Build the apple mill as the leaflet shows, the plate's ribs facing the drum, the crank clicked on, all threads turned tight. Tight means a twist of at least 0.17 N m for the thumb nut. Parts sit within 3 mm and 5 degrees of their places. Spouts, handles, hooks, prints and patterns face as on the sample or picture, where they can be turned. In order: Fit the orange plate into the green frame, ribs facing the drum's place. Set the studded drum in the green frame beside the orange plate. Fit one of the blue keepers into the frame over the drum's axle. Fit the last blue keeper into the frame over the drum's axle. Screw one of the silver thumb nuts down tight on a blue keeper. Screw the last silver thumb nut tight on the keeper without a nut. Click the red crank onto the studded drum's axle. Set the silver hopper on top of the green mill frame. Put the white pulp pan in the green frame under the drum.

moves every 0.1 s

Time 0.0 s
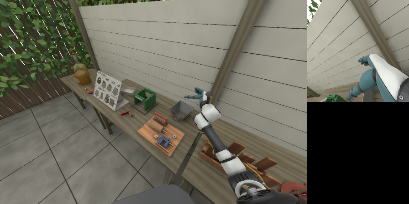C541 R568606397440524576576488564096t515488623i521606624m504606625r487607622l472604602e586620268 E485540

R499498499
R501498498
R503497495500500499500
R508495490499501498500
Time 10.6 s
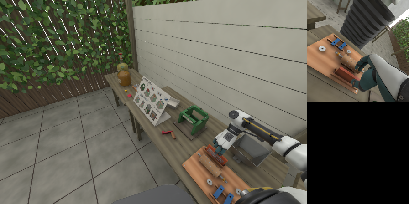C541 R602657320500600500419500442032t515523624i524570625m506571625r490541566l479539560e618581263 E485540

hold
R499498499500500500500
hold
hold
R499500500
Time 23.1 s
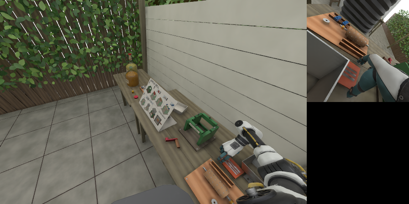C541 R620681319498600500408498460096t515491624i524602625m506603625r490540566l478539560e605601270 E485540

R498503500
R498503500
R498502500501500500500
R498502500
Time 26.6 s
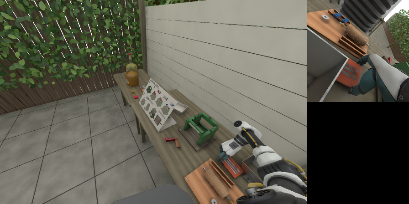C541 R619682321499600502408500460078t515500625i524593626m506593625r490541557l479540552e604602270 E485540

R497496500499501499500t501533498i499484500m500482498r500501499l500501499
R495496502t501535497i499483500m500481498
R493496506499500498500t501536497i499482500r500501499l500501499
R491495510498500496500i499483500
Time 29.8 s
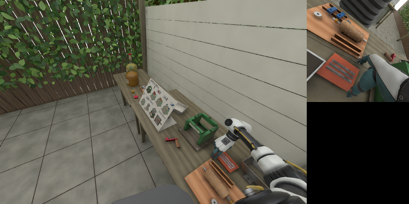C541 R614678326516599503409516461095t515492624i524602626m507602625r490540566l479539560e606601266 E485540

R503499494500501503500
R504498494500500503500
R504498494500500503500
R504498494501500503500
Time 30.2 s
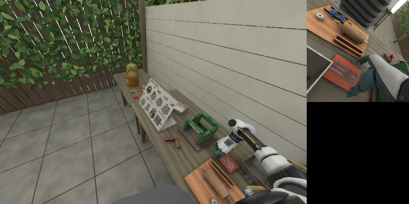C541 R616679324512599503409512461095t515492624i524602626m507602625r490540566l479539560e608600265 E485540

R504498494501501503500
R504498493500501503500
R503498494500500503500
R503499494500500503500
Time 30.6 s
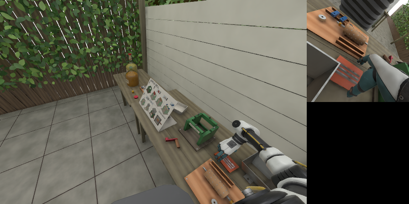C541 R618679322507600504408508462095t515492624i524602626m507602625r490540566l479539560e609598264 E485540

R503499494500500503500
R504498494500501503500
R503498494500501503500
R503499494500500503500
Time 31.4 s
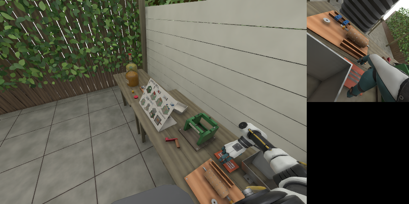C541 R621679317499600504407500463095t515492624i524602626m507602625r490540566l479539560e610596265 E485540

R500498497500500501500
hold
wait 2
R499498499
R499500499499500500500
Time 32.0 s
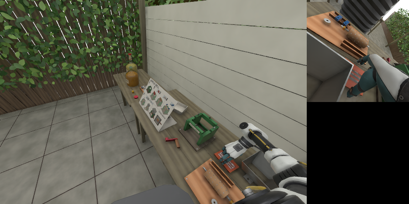C541 R622679317498600504407500463095t515492624i524602626m507602625r490540566l479539560e610596265 E485540

R498502499
R497503499
R498504499499500500500
R498503499
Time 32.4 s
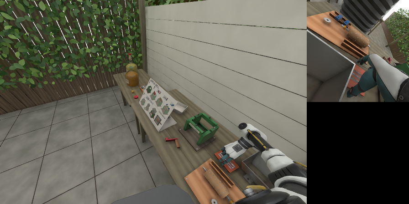C541 R621681317498600503407499463095t515492624i524602626m507602625r490540566l479539560e608599266 E485540

R498503499499500499500
R498503499
R498503499
R499502499
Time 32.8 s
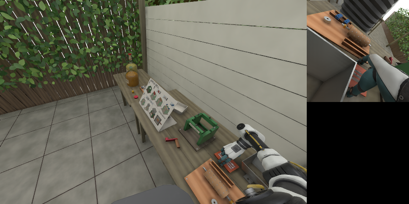C541 R621683317499600501407499463095t515492624i524602626m507602625r490540566l479539560e606601268 E485540

R499501499
R499500499499500500500
hold
R498499499
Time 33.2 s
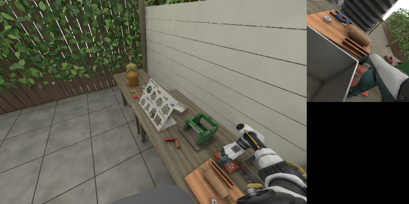C541 R621684317498600501407499463095t515492624i524602626m507602625r490540566l479539560e605602269 E485540

hold
hold
Rt500505500i500497499m499494500
hold
Rt500505500i500496499
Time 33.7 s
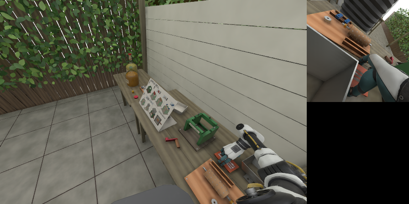C541 R621684317498600500407499463091t515494624i524599626m506600625r490540566l479539560e605602269 E485540

Rt500505500i500495500m500494501
Rt500506500i500493500m500494500
Rt500507500i500493500
Rt500502500i500499500m500494500
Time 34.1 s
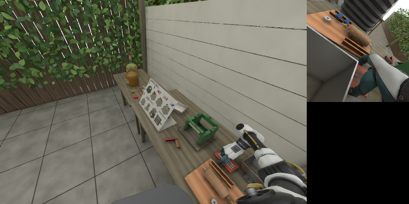C541 R621684317498600501407499463081t515498624i524594625m506595625r490540566l479539560e605602269 E485540

Rt500508501i500496501m500497501l500500499
Rt500515501i499493501m500494500r500500497l500500497
Rt501522501i499489501m500491500
Rr500500497
Ri499489501m500491500r500500497l501501498
Rl501501498
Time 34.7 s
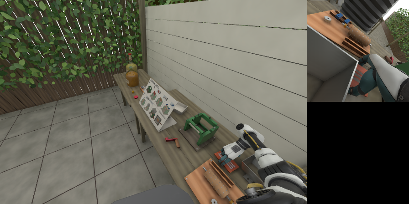C541 R622684317499600501407499463079t515499624i524593625m506594625r490540562l479540556e605602269 E485540

Rr500500497l501501498
Rr500500497l500500498
hold
Rr500501497l500500498
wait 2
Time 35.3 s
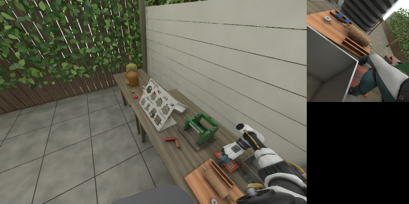C541 R622684317499600501407499463079t515499624i524593625m506594625r490541557l479540553e605602269 E485540

R498497499r499501499l500501499
R498495500
R497493501
R496491503m500491500r500502499l500501499
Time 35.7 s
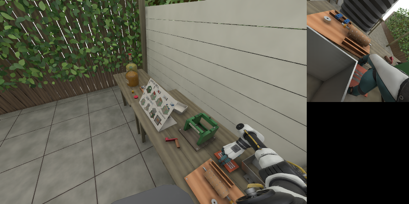C541 R621684317499600500407499463079t515500624i524593625m506594625r490542557l478541552e605601269 E485540

R496491505
R495492506
R494492506
R494493506
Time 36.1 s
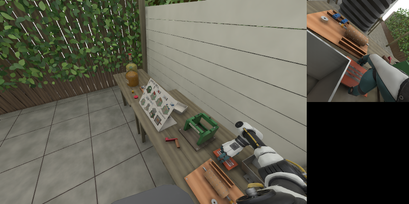C541 R620682319499600500407499463079t515500624i524593625m506594625r490543556l478542551e605601270 E485540

R496494505
R496496503
hold
hold
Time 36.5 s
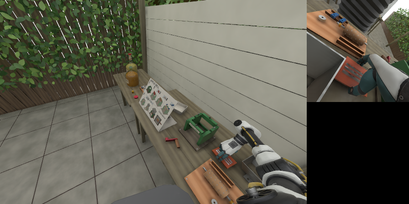C541 R619681321499600500407499463079t515500624i524593625m506594625r490543556l478542551e604602271 E485540

hold
R498496499501500498500
R497495500502500497500
R495494501503499494500
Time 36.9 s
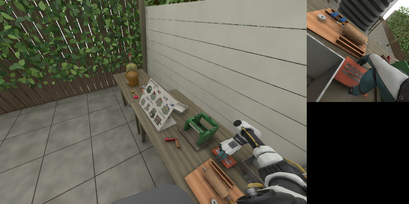C541 R618681322501600502407501463079t515500624i524593625m506594625r490543556l478542551e605601269 E485540

R494493501504499492500
R491492502505498490500
R490491503506498488500
R489491504507498487500
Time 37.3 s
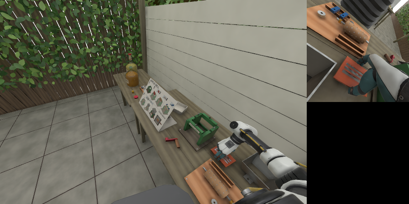C541 R616679323515599508409517461079t515500624i524593625m506594625r490543556l478542551e611596261 E485540

R489491503507498486500
R489492502507498486500
R488492502507498486500
R488492501507498487500
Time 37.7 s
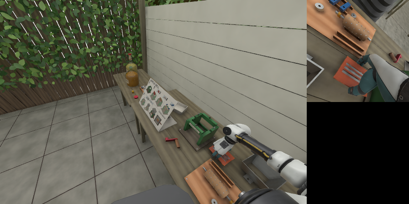C541 R613676325534592519416539461079t515500624i524594625m506594625r490543556l478542551e616590256 E485540

R488492500507498487500
R489492500506499486500
R489493500506499486500
R489493500507499486500
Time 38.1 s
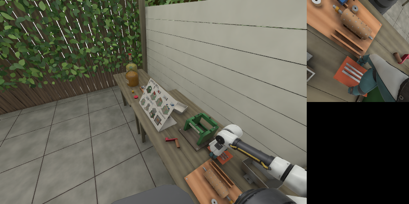C541 R609674325551582528427558464079t515500624i524594625m506594625r490543556l478542551e616591252 E485540

R489493499507499486500
R488493499507499486500
R487493499507498486500
R486493499508498486500
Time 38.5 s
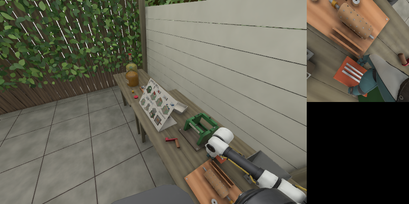C541 R605671326565567536440574470079t515500624i524594625m506594625r490543556l478542551e609604245 E485540

R486493498508499486500
R485493498507499486500
R484493498507499486500
R484494497507499487500
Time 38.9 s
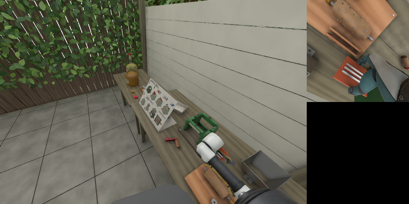C541 R600669325575549543456587477079t515500624i524594625m506594625r490543556l478542551e591622238 E485540

R483495496506499488500
R483497495506500490500
R482498495506500492500
R484499495505500494500t500519500i500488500m500490499
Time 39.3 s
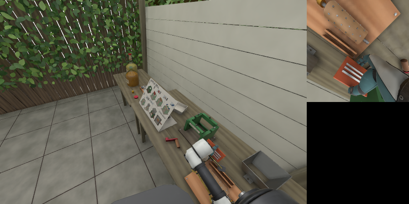C541 R593667323581534547469594485079t515500624i524594625m506594625r490543556l478542551e574631231 E485540

R486499496503500495500
R490499498502500497500
R493499499501500498500
R496498499
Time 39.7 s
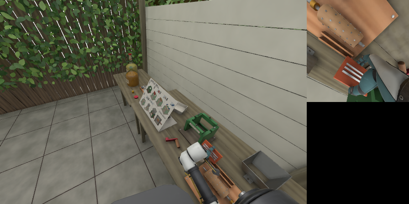C541 R589668322583529548473596488079t515501624i524594625m506595625r490543556l478542551e566634229 E485540

R498498500501500499500
R499498500
hold
hold
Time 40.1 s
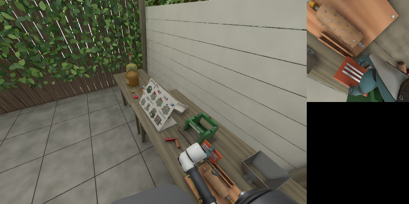C541 R589668322583528548474596489079t515501624i524594625m506595625r490543556l478542551e565634229 E485540

hold
hold
R499499501
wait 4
R500500500
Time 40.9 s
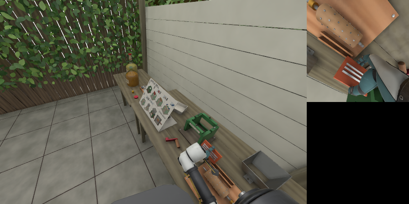C541 R589668322583528549474596489079t515501624i524594625m506595625r490543556l478542551e565634229 E485540

R500502500500500501500
R500503500500500502500
R500503500500500502500
R500503500499500502500
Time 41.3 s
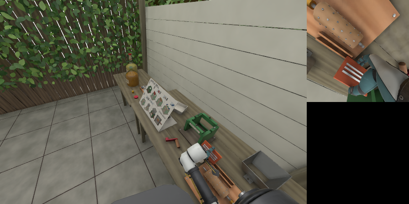C541 R590670322582530548472595489079t515501624i524594625m506595625r490543556l478542551e566633229 E485540

R500503500498501503500t502519500i499487501
R499503500498501503500
R499503500498501504500
R500503501498500505500
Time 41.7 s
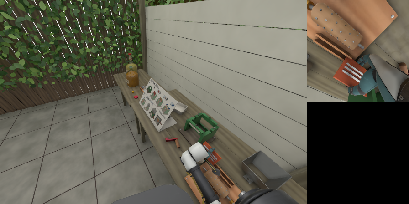C541 R590672322581536546466593486079t516501624i524595625m506595625r490543556l478542551e568633230 E485540

R500502501498500505500
R500502500498500504500
R499501500
R499500500499500501500
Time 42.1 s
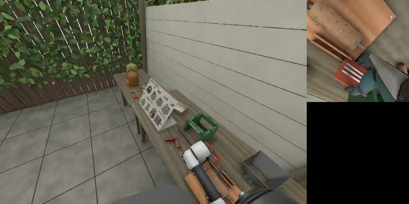C541 R590674323579541546462591484079t516500624i524594625m506594625r490543556l478542551e572632231 E485540

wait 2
Rt499515501i499491501m499493500
R498499499t500505500i500497500m500498500
R498498499t500499500i500501500m500501500
R497497500t500499500m500502500
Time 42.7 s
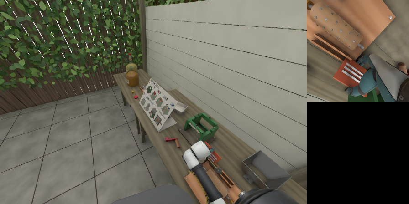C541 R590674322579542546461591484081t516499624i524595625m506594625r490543556l478542551e572632231 E485540

R497497500t500497500i500503500m500504500
R497497499t500494500i500506500m500506500r500499501l500499501
R497497499t499495500i500506500m500507499r500498504l501498503
R496498498m500506499r500499503l501498506
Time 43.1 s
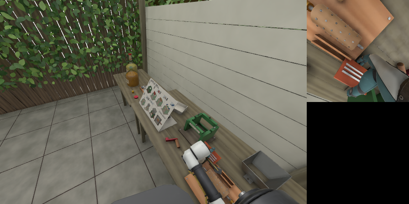C541 R589673322579541546461591484092t516493624i524601625m506599626r490542557l478541552e571632231 E485540

R494498498i500501500m500505499r500499506l500499503
R492498496m500505499l501498503
R491497496i499500500r500500502l501499503
R490496495r500500502l501499503
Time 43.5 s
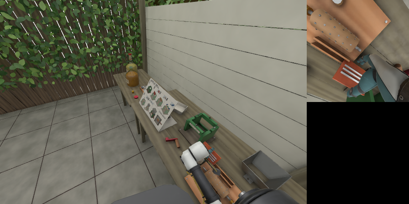C541 R587672321579542546461591484095t515493624i524601625m506603625r490541563l479539557e568633230 E485540

R489494495i500499500m501502500r500500502
R490492495m500498501l500500502
R492492496m500496501r500500502
R495494498
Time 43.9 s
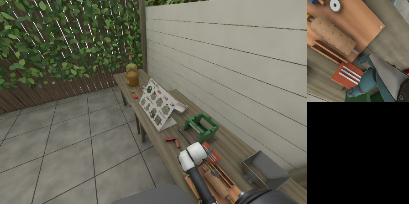C541 R584670319579541546461591484094t515493624i524600625m506604625r490541564l479539559e564634228 E485540

R497496499r500499501
hold
hold
R500498501499500501500t500507500i500493500m500494500
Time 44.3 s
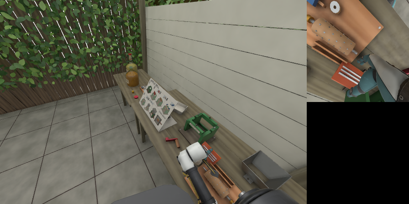C541 R583669318579542545461591484092t515493624i524600625m506601625r490540566l479539560e563634228 E485540

R501496502498500503500t500506501i500496501m500499500
R504493503496501505500t500513502i500493501m500494500r500500499l500500499
R506492503494501507500t499503500i500495500r500500501
R508489505493501510500i500497499m500495500
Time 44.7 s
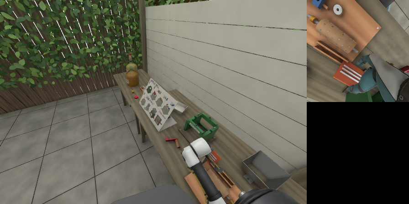C541 R585667319575551542454586478075t515503625i524591626m506595625r490540566l478539559e571632232 E485540

R509488505492501512500i500498500m500495500r500500501
R509487506491500513500t500501499i500498500m500495500l500500501
R509488505490500513500t500508500i500492500m500491500
R508489505491500514500t500511500i500490500m500488500
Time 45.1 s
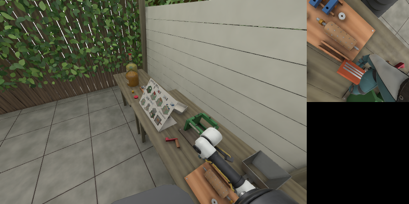C541 R588663321564569534439573468066t515506625i524586626m506587625r490540566l478539560e595619242 E485540

R507491504492500514500t500506500i500499500m500498500l501500500
R506491504492499515500t501515499i499494500m500493499r500500498l501501498
R506492504491499515500t500502500i500496500m500497500r500500499l501500500
R506493505492500515500t500502500i500496500
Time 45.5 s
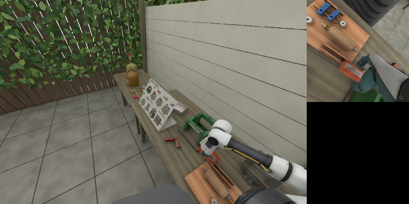C541 R591661322548584525427554460049t515516624i523580626m506579625r490540565l479539559e617588254 E485540

R506494506492500515500t500507499i500496499m500496499l500499500
R506494506492500515500t502524495i499490498m500489497r500501498l500500498
R505495505493500515500t500504500i500495500m500495500r500500501l500501500
R505495504493500515500t499499501i501496501m500497501r500500501l500500501
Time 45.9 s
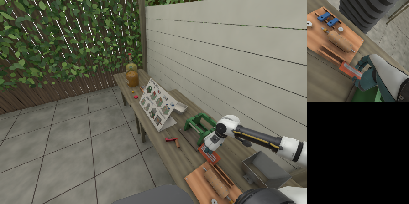C541 R593660323532593517418536455027t516530622i523573624m506572624r490540565l479539558e621571262 E485540

R505496504492499515500t499493502i501498501m500499502
R504498503492499514500t501513497i500494499m500494499r500500499l500500499
R503498503492499514500t500499500i500498500m500498500r499500500l500501500
R502498502493499512500l501500500
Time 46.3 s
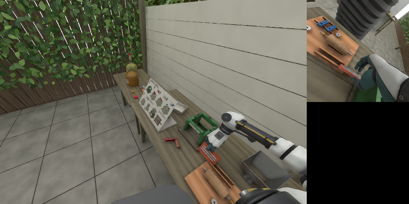C541 R594659325511599506414513451023t516531623i524569625m506569624r490540565l479539559e617583262 E485540

R501498502494499510500t499493502r500500501l500500501
R501499501496499506500t500497501
R500498501498500503500
R500498500499500501500
